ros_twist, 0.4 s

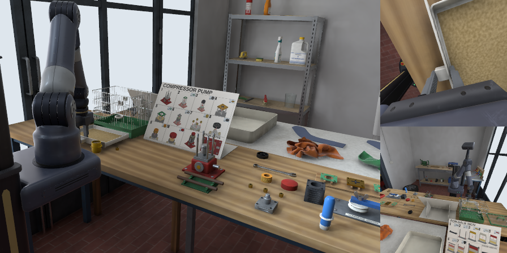R 347 228 849, 1 0 -100, 100 2 1, 32. Base. Camera -556 -877 1362, 82 49 -30, 52 -85 4

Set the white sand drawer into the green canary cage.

twist: {linear: {x: 0.018, y: 0.002, z: 0.000}, angular: {x: 0.01, y: 0.03, z: 0.00}}
gripper: {position: 0.000}
cmd_vel: {linear: {x: 0.000, y: 0.000}, angular: {z: 0.000}}
